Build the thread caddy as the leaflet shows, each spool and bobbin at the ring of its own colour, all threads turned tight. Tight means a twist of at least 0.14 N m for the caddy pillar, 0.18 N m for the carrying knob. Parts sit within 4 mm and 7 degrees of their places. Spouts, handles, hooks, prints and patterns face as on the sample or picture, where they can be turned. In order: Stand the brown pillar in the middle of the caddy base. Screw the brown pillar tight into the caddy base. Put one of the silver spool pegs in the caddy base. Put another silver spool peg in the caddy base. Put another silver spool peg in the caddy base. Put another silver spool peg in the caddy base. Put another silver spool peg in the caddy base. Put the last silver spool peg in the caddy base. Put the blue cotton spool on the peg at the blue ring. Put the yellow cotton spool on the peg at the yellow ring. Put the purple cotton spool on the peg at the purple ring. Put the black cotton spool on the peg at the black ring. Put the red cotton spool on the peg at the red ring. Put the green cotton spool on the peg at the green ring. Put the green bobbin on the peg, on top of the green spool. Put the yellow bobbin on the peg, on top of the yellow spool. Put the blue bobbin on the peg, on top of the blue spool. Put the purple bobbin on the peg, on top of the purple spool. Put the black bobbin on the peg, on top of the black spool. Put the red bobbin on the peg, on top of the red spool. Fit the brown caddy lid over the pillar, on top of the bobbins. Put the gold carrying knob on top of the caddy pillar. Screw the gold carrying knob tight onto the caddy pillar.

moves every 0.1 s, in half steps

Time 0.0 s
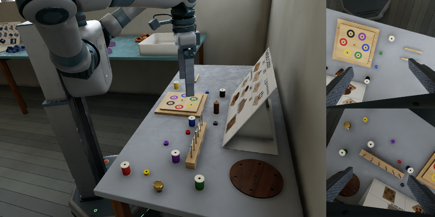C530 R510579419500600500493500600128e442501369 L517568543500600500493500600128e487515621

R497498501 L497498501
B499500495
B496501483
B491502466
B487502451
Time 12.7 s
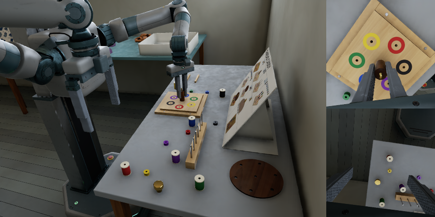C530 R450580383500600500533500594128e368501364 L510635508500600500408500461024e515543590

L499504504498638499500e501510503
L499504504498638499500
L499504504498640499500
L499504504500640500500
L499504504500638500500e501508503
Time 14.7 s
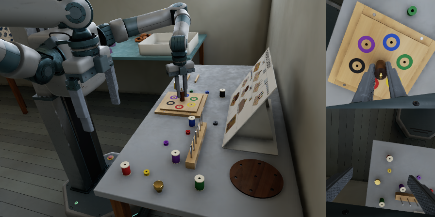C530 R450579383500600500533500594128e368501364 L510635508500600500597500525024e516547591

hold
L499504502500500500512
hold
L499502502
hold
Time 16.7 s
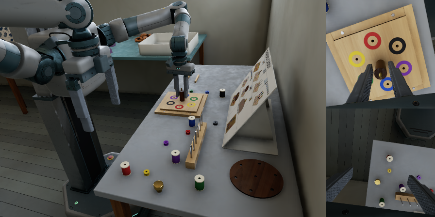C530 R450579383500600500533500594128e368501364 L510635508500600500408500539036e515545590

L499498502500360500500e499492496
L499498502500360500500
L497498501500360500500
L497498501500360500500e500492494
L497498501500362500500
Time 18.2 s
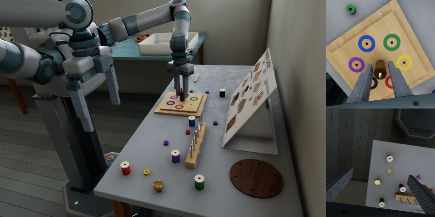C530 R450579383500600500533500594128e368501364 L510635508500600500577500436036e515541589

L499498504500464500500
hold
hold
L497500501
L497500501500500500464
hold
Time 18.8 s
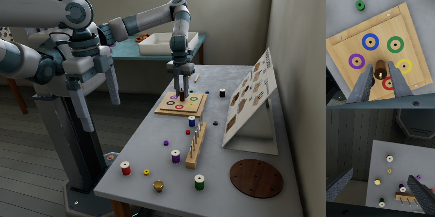C530 R450579383500600500533500594128e368501364 L510635508500600500583500444025e515541589

hold
hold
L499498502500524500500
L499500502500566500500e501502498
L499500502500604500500
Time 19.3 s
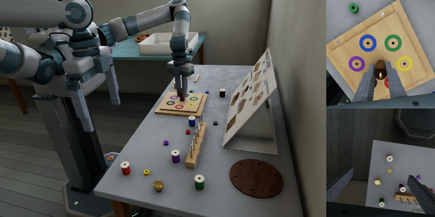C530 R450579383500600500533500594128e368501364 L510635508500600500571500429024e515541589

L499502502500628500500
L499502502500636500500e502506501
L499502502500638500500
L499504502500640500500
L499504502500640500500
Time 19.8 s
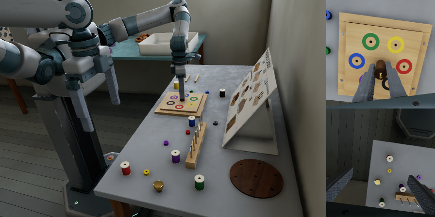C530 R450579383500600500533500594128e368501364 L510635508500600500485500401024e515542589

L499504502498640499500e501510503
L499504502498640499500
L499504504498640499500
L499504504498640499500e500506500
L499504504500640500500
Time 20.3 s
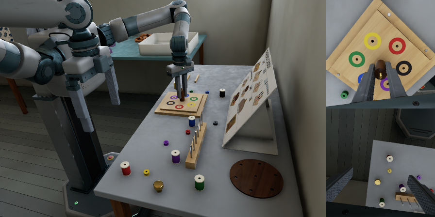C530 R450580383500600500533500594128e368501364 L510635508500600500410500457024e515544590

L499504502498640499500
L499504502498640499500
L499504502498640499500e501510503
L499504502498640499500
L499504502500640500500
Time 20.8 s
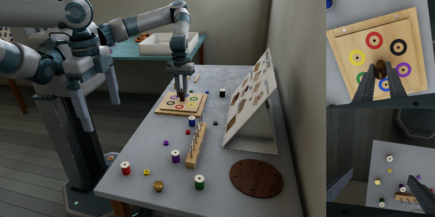C530 R450579383500600500533500594128e368501364 L510635508500600500414500550024e515544590

L499504502500640500500e502510501
L499504502500640500500
L499504502500640500500e501504503
L499504502500638500500
L499504502500638500500
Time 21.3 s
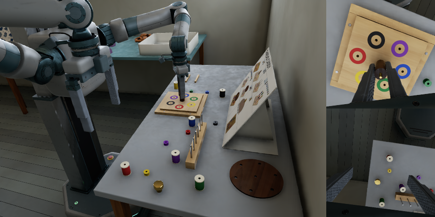C530 R450579383500600500533500594128e368501364 L510635508500600500493500600024e516545590

L499504502500640500500e501506503
L499504502500640500500
L499504502500640500500
L499504502500640500500e501506503
L499504502500640500500
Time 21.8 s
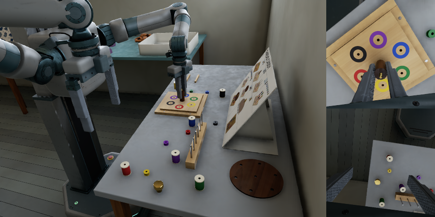C530 R450579383500600500533500594128e368501364 L510635508500600500578500562024e516546590

L499504502500616500500
L499504502500576500500
hold
hold
hold
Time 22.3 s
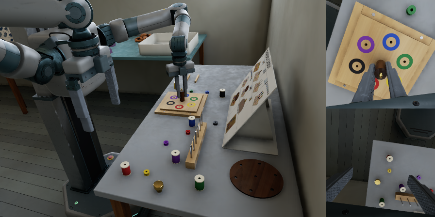C530 R450579383500600500533500594128e368501364 L510635508500600500597500524024e516547591

hold
L499504502500498500512
hold
hold
hold
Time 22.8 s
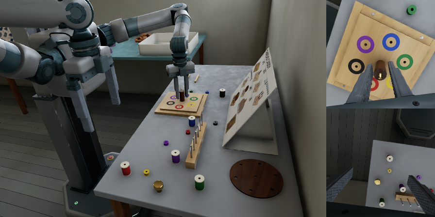C530 R450579383500600500533500594128e368501364 L510636508500600500597500524036e516547590

L497496501500494500500
L499496502500458500500e500494500
L499498502500416500500
L499498502500382500500
L497498501500366500500e500494500
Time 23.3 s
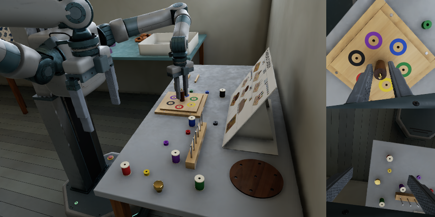C530 R450579383500600500533500594128e368501364 L510636508500600500577500564036e516547590

L497498501500362500500
L499498502500360500500
L497498501500360500500e501496498
L499498502500360500500
L499498502500360500500
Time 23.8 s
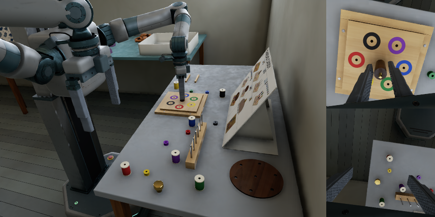C530 R450579383500600500533500594128e368500364 L510635508500600500491500600036e516546590

L499498502498360499500e499498502
L497498501498360499500
L497498501500360500500e499492496
L497498501500360500500
L499498502500360500500
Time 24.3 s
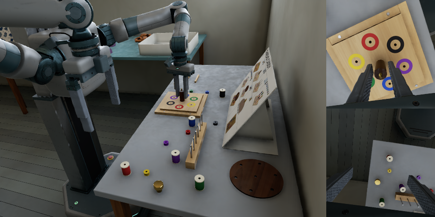C530 R450579383500600500533500594128e368501364 L510635508500600500412500548036e515545590

L499498502500360500500e500496500
L499498502500362500500
L499498502500362500500
L499498502500360500500e500494500
L499498502500360500500
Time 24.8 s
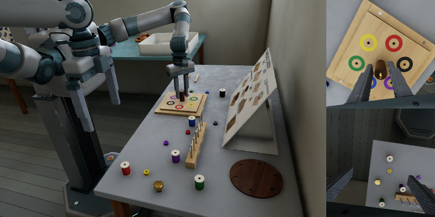C530 R450579383500600500533500594128e368501364 L510635508500600500407500464036e515544590

L499498502500360500500
L497498501500360500500e499492496
L497500501500360500500
L497498501500360500500
L499498502500360500500
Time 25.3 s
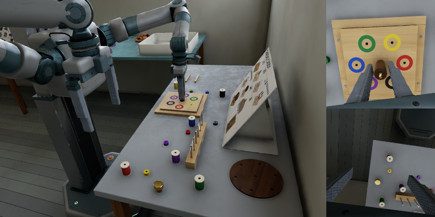C530 R450579383500600500533500594128e368501364 L510635508500600500487500401036e515542589

L499498502500360500500e499492496
L499498504500360500500
L499498504500362500500
L497498501500368500500
L499498502500404500500
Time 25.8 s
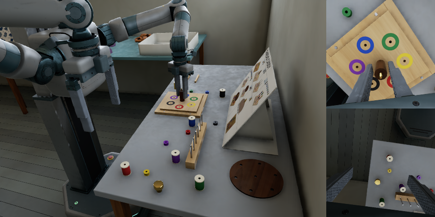C530 R450579383500600500533500594128e368501364 L510635508500600500573500432036e515541589

L497498501500446500500
hold
L499498502500494500500
L499500502
L499500502500500500464
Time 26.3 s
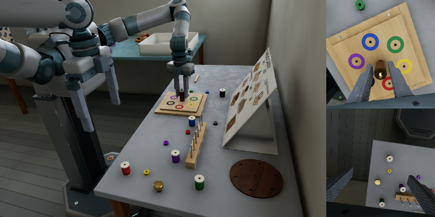C530 R450579383500600500533500594128e368501364 L510635508500600500583500444033e515541589

hold
hold
hold
L499498502500508500500
L499500502500542500500e501498498
L499500502500584500500
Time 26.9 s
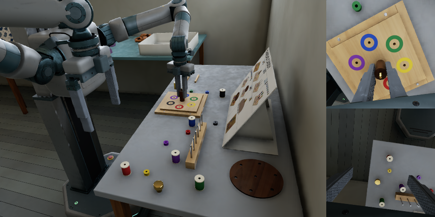C530 R450579383500600500533500594128e368501364 L510635508500600500576500435024e515541589

L499500502500618500500
L499502502500634500500e502508501
L499502502500638500500
L497504501500640500500
L499504502500640500500e503508499
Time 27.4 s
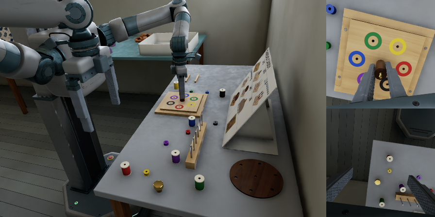C530 R450579383500600500533500594128e368501364 L510635508500600500495500400024e515542589

L499504504498640499500
L499504504498640499500
L499504504498640499500e500506500
L499504502498640499500
L499504502498640499500
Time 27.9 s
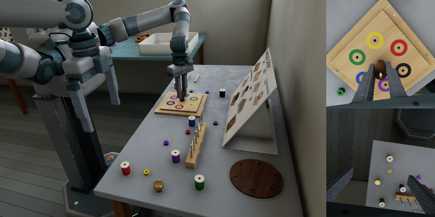C530 R450580383500600500533500594128e368501364 L510635508500600500414500448024e515543589

L499504502498640499500
L499504502498640499500e501510503
L499504504498640499500
L499504504498638499500
L499504504498638499500e500506500
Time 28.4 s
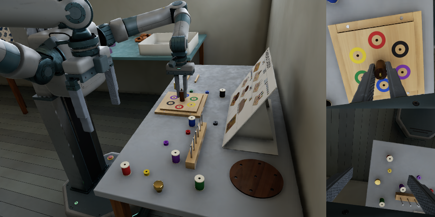C530 R450579383500600500533500594128e368501364 L510635508500600500409500541024e515544590

L499504502498640499500
L499504502500640500500
L499504502500640500500
L499504502500640500500e501506503
L499504502500640500500
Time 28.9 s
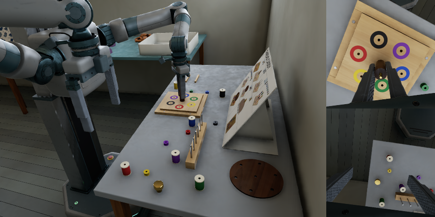C530 R450579383500600500533500594128e368501364 L510635508500600500483500598024e516545590

L499504502500640500500
L499504502500640500500e501506503
L499504502500640500500
L499504502500640500500
L499504502500640500500e501506503
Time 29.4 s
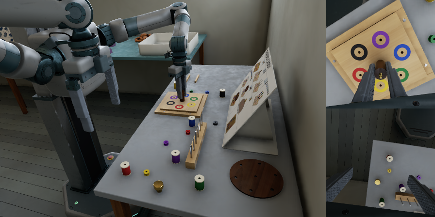C530 R450579383500600500533500594128e368501364 L510635508500600500572500570024e516546590

L499504502500632500500
L499504502500596500500
L499504502500554500500
hold
hold
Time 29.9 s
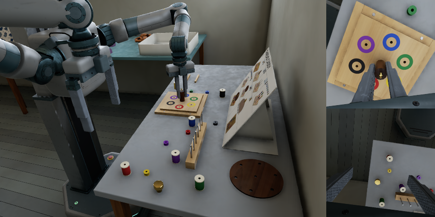C530 R450579383500600500533500594128e368501364 L510635508500600500597500525024e516547591

hold
hold
L499504502500500500512
hold
hold
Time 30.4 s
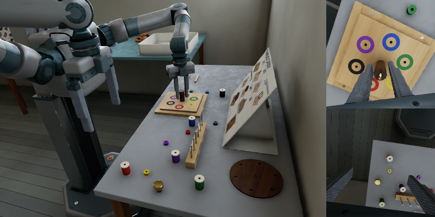C530 R450580383500600500533500594128e368501364 L510636508500600500597500524036e516547590

hold
L497496501500476500500
L497496501500434500500e501496498
L499498502500396500500
L499498502500372500500
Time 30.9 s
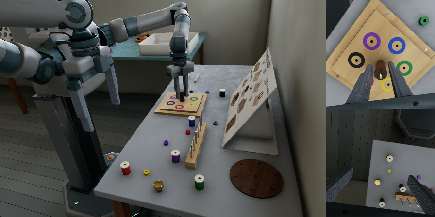C530 R450579383500600500533500594128e368500364 L510636508500600500582500557036e516546590

L499498502500364500500e500496500
L499498502500362500500
L499498502500360500500
L497498501500360500500e500494500
L497498501500360500500
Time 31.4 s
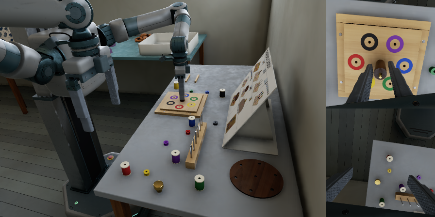C530 R450579383500600500533500594128e368501364 L510636508500600500500500600036e516546590

L497498501500360500500
L497498501500362500500e501498498
L499498502498360499500
L499498502498360499500e499492497
L499498502500360500500
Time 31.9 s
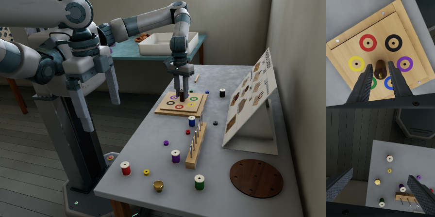C530 R450579383500600500533500594128e368501364 L510636508500600500417500556036e515545590

L499498502500362500500
L499498502500362500500
L499498502500360500500e500496500
L497498501500360500500
L497498501500360500500
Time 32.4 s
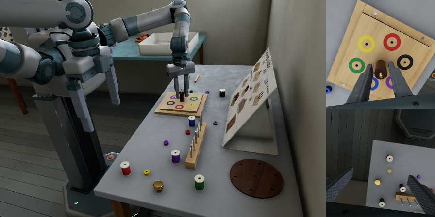C530 R450579383500600500533500594128e368501364 L510636508500600500407500464036e515544590

L497498501500360500500e500496494
L499498502500360500500
L499498502500360500500e499492496
L499498502500362500500
L499498502500362500500
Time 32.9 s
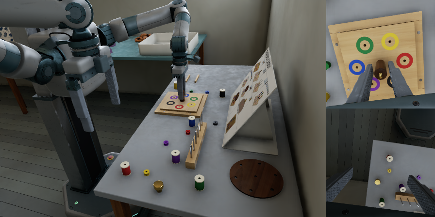C530 R450579383500600500533500594128e368501364 L510635508500600500477500403036e515543589

L499498502500360500500e499494496
L499498502500360500500
L497498501500360500500
L497498501500360500500e499492496
L497498501500384500500
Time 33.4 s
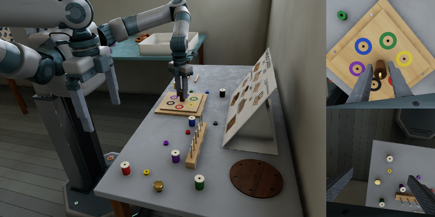C530 R450579383500600500533500594128e368501364 L510635508500600500567500426036e515542589

L499498502500426500500
L499500504500464500500
hold
hold
hold
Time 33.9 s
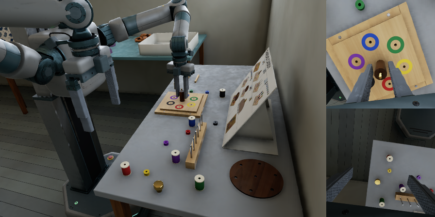C530 R450579383500600500533500594128e368501364 L510635508500600500583500444036e515541589

L497498501500502500464
hold
hold
L497498501500500500500
L497498501500522500500
L497500501500564500500
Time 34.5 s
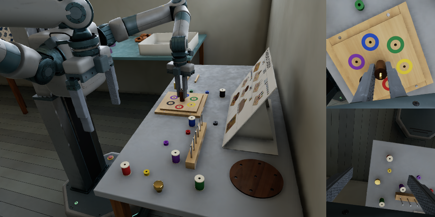C530 R450579383500600500533500594128e368501364 L510635508500600500581500442024e515541589

L497500501500604500500e502506501
L499500502500628500500
L499502502500636500500
L497502501500638500500e502506501
L497502501500640500500
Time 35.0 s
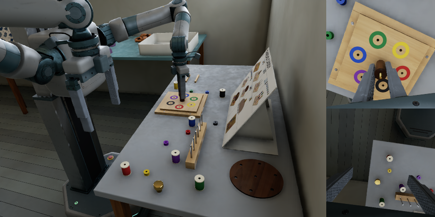C530 R450579383500600500533500594128e368501364 L510636508500600500514500401024e515542589

L497502501500640500500
L499502502500640500500
L499502502498640499500e501508498
L499502504498640499500
L499502504498640499500
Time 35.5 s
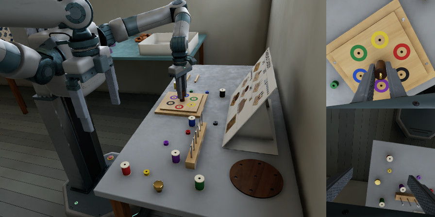C530 R450579383500600500533500594128e368501364 L510636508500600500426500433024e515543589

L499502504498640499500e501508498
L499502504498640499500
L499502502498640499500
L499502502498640499500e501508498
L499502502498640499500
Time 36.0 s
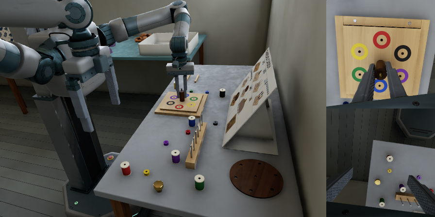C530 R450579383500600500533500594128e368501364 L510636508500600500403500523024e515544589

L499502502498640499500
L499502502498640499500e501510504
L501502503500640500500
L501502503500638500500e501502498
L501502503500638500500
